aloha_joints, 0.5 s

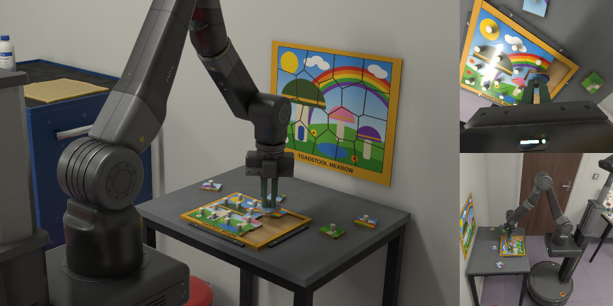R joints -3 42 98 0 39 -34, 506 -45 857, 0 0 -100, 60 -80 0, 10. Torso joints 458. Base. Camera -597 -908 1454, 70 63 -32, 67 -74 1
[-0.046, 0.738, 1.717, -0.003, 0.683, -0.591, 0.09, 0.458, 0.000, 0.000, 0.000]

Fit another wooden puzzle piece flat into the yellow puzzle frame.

[-0.046, 0.775, 1.726, -0.002, 0.639, -0.582, 0.00, 0.459, 0.000, 0.000, 0.000]
